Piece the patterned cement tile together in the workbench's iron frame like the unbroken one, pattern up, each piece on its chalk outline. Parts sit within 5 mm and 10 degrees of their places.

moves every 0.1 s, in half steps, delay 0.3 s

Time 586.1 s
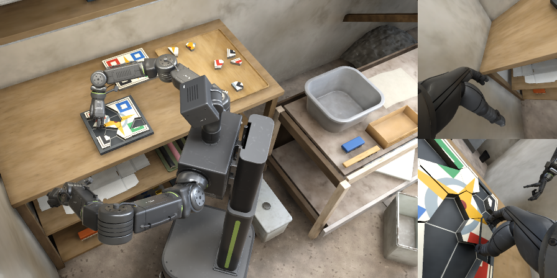C553 R401861544474596495521501402040t513512604i520566605m505564606r492536547l482535543e477806577 L390841433500600501591500458079t513507604i520415606m505415605r492466555l482467550e455757376

Rt501500500i500499500m500499500
Rt500499500i500501500m500501500
Rt500499500i500502500m500502500
Rt500499500i500503500m500503500
Rt500498500i500503500m500503500
Rt500493500i500506500m500508500r500500501l500498502
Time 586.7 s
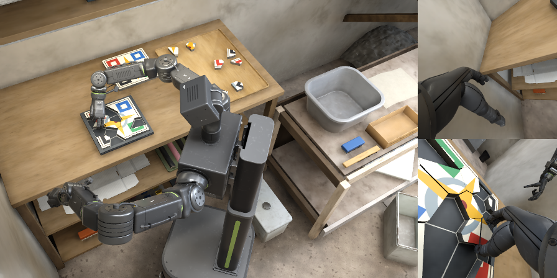C553 R401861544474596495521501402043t513510604i520567605m505565606r492536547l482535543e477806577 L390841433500600501591500458079t513507604i520415606m505415605r492466555l482467550e455757375

Rt500495500r500498505l500499502
Rr500499504l501498505
Rl500499503
Rr500498503
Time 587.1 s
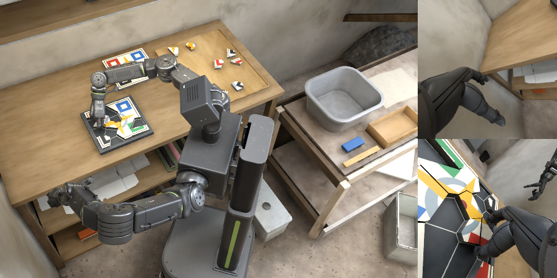C553 R401861544474596495521501402053t513506605i520572606m505571606r492536548l482534544e477806577 L390841433500600501591500458079t513507604i520415606m505415605r492466555l482467550e455757376

Rr500498503l500500501
Rl501500501
R503496499l501500501
R503490499r500501501l500500501
R502482501l500500501
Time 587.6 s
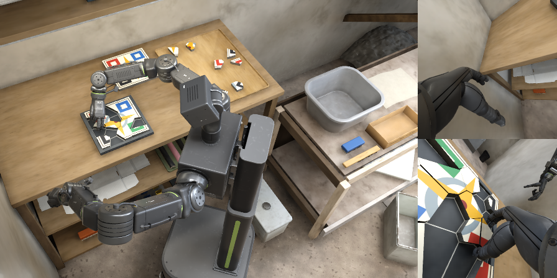C553 R401861544474596495521501402057t513504604i520574605m505574606r492533553l482533547e477806577 L390841433500600501591500458079t513507604i520415606m505415605r492466555l482467550e455757376

R504474502r500501501l500500501
R506466502l500500501
R515464511500506500500e513478514
R529468523501514498500e529476528
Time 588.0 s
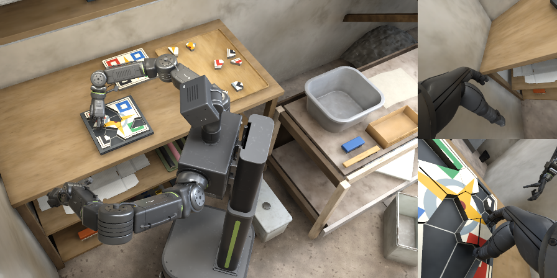C553 R401860544474596495521501402057t513504604i520574605m505574606r492533555l482533549e477806577 L390841433500600501591500458079t513507604i520415606m505415605r492466555l482467550e455757376

R547474542499524497500e559478545
R567480561499534497500l501500501
R586486578500542496500
R601492589499550493500
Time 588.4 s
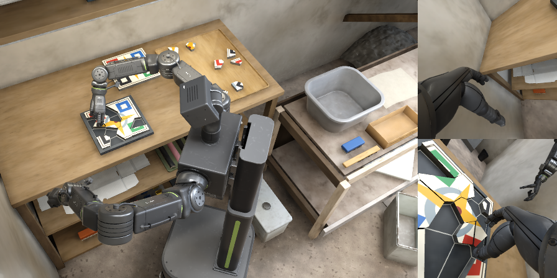C553 R403854545474596496518501402057t513504604i520574605m505574606r492534555l482533549e480802580 L390841433500600501591500458079t513507604i520415606m505415605r492466555l482467550e455757376

R610496593499554493500
R614498595498556495500
R614498595498556495500
R615498593496558494500
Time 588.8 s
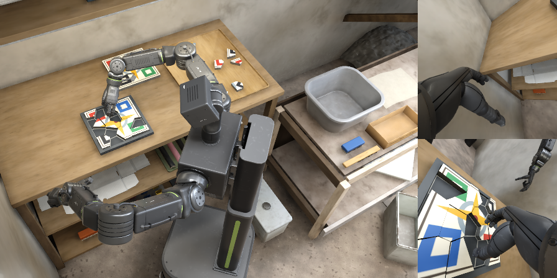C553 R417851559476597502493501400057t513504604i520574605m505574606r492534555l482533550e499800592 L390841433500600501591500458079t513507604i520415606m505415605r492466555l482467550e455757376

R616500591496558494500
R617500592496556494500
R618498590496556494500
R619498588496556494500e623510468 Le497502501
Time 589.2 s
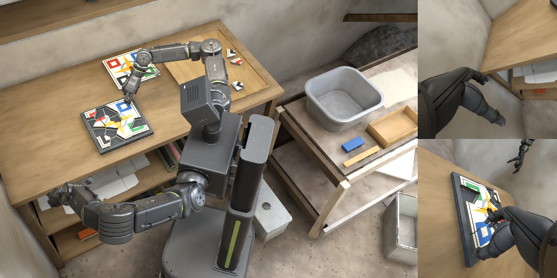C553 R437851577481598509458500409057t513504604i520574605m505574606r492534555l482533550e526800598 L390841433500600501591500458079t513507604i520415606m505415605r492466555l482467550e455757376

R620500586496556494500
R621500584495556496500
R621500583495556496500
R623498583495558496500
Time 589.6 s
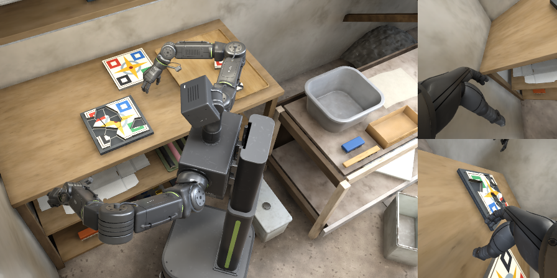C553 R459851594488599512429500430057t513504604i520574605m505574606r492534555l482533550e551801594 L390841433500600501591500458079t513507604i520415606m505415605r492466555l482467550e455757376

R624498581494558498500
R627498580494558498500e571502446
R627498579494556498500e561502448
R627498579494556498500e551504452
